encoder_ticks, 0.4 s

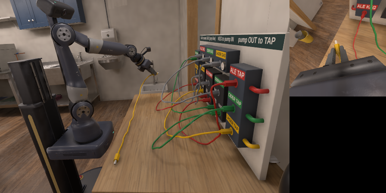R joints -35 5 99 4 32 -6, 449 281 185, 56 43 -71, 61 -79 -1, 17. Torso joints 352. Base. Camera 488 -758 404, -10 94 -34, 99 7 -10
1654,2105,3170,2099,2407,1985,17,352,0,0,2048

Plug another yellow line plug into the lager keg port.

1665,2238,3024,1862,2442,2318,0,352,0,0,2048
